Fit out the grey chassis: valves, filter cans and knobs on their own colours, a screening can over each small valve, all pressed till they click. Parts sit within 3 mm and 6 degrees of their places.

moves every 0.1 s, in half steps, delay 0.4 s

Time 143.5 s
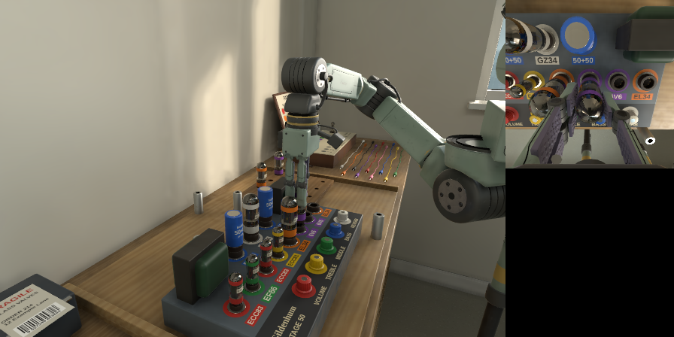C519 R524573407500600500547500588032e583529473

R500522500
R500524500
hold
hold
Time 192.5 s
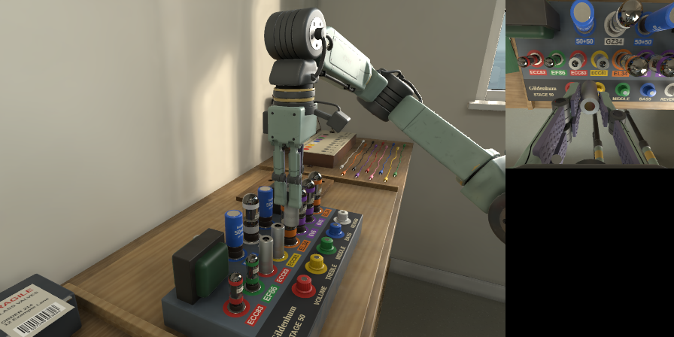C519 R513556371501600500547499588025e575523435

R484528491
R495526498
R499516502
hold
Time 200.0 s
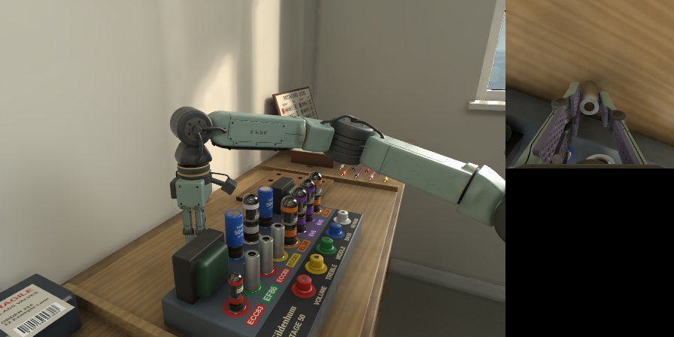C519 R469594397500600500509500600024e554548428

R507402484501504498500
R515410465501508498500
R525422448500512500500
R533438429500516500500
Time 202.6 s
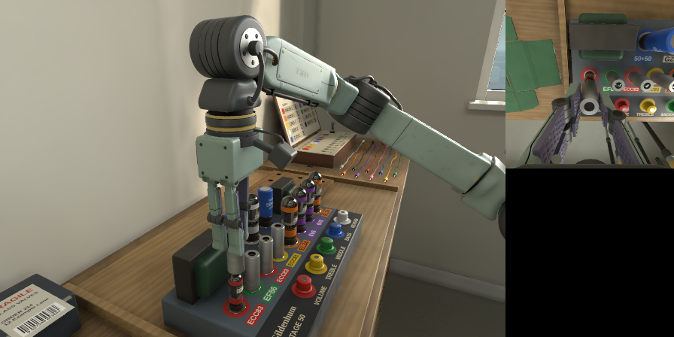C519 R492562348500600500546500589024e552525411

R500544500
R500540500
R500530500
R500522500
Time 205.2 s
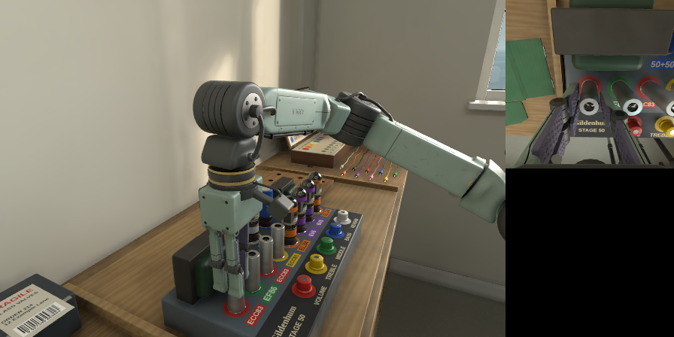C519 R492579348500600500546500589032e551533416

R506448496
R517434492500500500526
R539430480e520458489
R559436469e521460492
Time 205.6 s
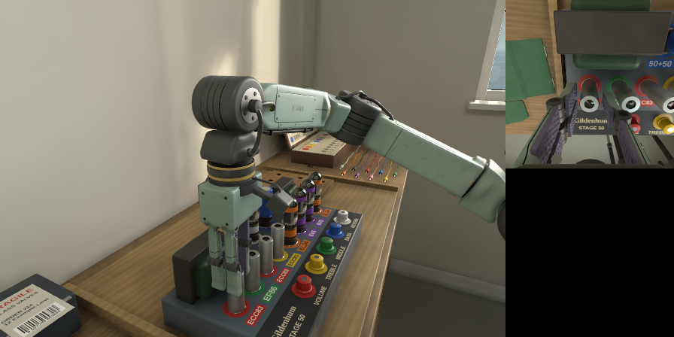C519 R492577348500600500546500589035e551533415

R563450466e506486496
R554466471e496502498
R539490480
R524508489
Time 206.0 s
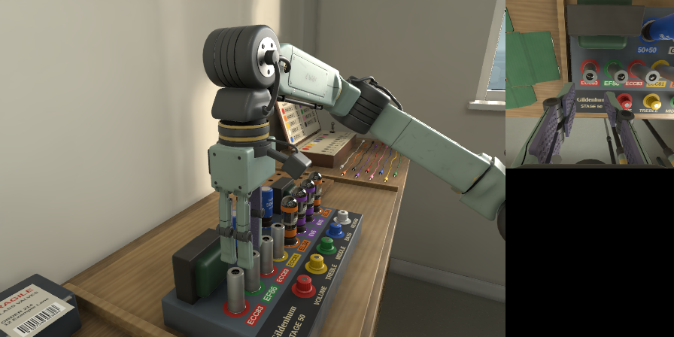C519 R498563345500600500546500589043e553526413

R511502494
R503488497
hold
R500496500
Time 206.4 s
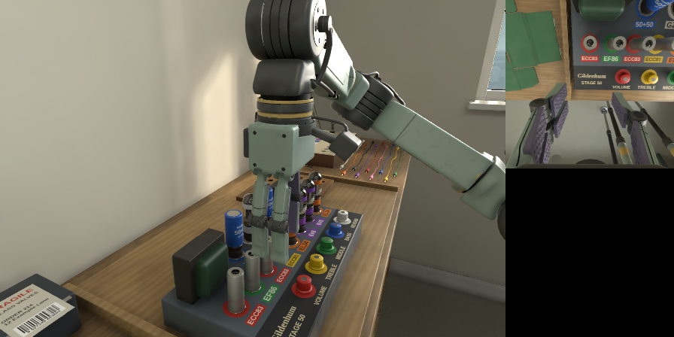C519 R509557340500600500546500589061e554524412

hold
hold
hold
hold
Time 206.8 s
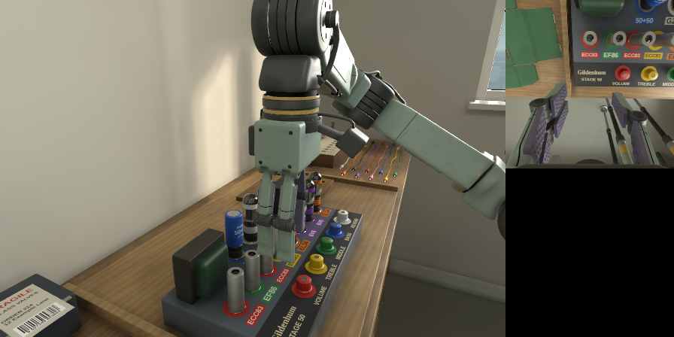C519 R510556339500600500546500589061e554523412

hold
hold
hold
hold
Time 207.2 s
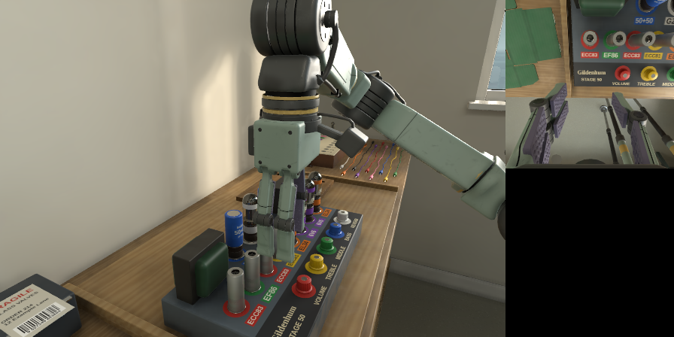C519 R510556339500600500546500589061e554523412

hold
hold
hold
hold
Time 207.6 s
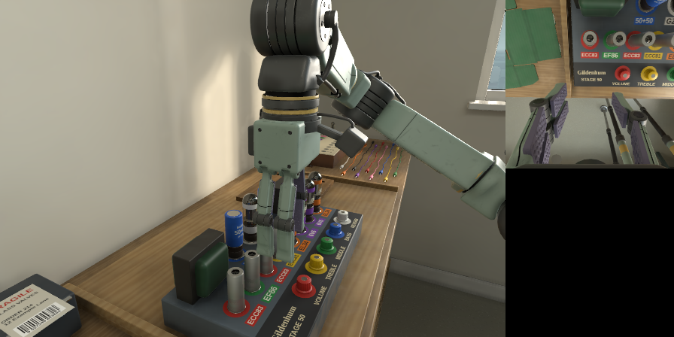C519 R510556339500600500546500589061e554523412

done
